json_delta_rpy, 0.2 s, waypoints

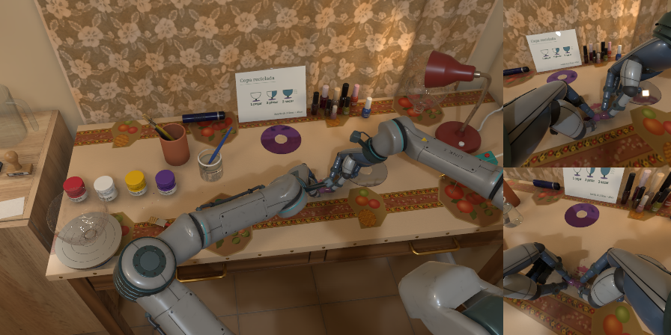R 590 4 784, -45 48 -75, 89 14 -44, 0, tips 15 37 122, 21 57 122, 6 34 78, -8 29 71, -17 31 63. L 580 49 780, 12 -53 -84, -99 -16 -4, 0, tips 14 -35 124, 21 -52 120, 7 -34 78, -8 -30 71, -17 -31 63. Camera -84 227 1654, 65 -1 -76, -4 -100 -2

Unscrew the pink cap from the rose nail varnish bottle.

{"right": {"position": {"x": 0.0, "y": -0.1, "z": -3.0}, "rotation": {"roll": -0.5, "pitch": 0.2, "yaw": 0.0}, "thumb": {"thumb_x": -1.0, "thumb_y": 4.0, "thumb_z": -1.0}, "index": {"index_x": -0.6, "index_y": -0.5, "index_z": 0.5}, "middle": {"middle_x": 0.1, "middle_y": 0.3, "middle_z": 0.8}, "ring": {"ring_x": -0.3, "ring_y": -0.3, "ring_z": -1.0}, "little": {"little_x": 0.5, "little_y": 0.3, "little_z": -0.2}}, "left": {"position": {"x": -0.4, "y": -0.9, "z": 1.0}, "rotation": {"roll": 0.1, "pitch": 0.1, "yaw": -0.1}, "thumb": {"thumb_x": 0.0, "thumb_y": -3.0, "thumb_z": -1.0}, "index": {"index_x": -1.0, "index_y": 0.0, "index_z": 0.0}, "middle": {"middle_x": -0.3, "middle_y": 0.2, "middle_z": 0.9}, "ring": {"ring_x": -0.3, "ring_y": 0.3, "ring_z": -1.5}, "little": {"little_x": 0.7, "little_y": -0.2, "little_z": 0.8}}}
